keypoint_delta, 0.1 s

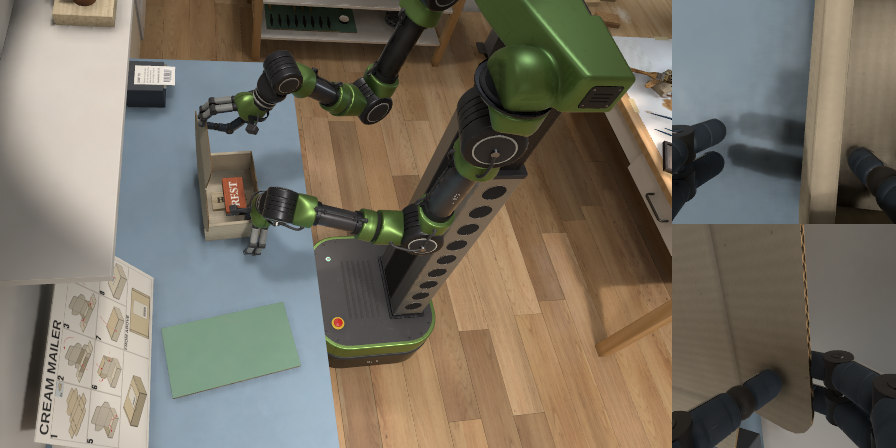R -142 1046 909, -89 42 -18, -41 -91 -8, 6, tips 0 -10 141, 12 13 144, -12 13 144. L -17 1289 743, -24 96 -14, -20 9 98, 78, tips 0 50 146, 12 -45 146, -12 -46 147. Base. Camera 1313, 14 84 53, 99 -17 0

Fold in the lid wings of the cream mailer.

R507501502496492498501503500t500510497i500489496m500489496 L500503501501503503503499494t500503500i500500500m500501500 B500500500
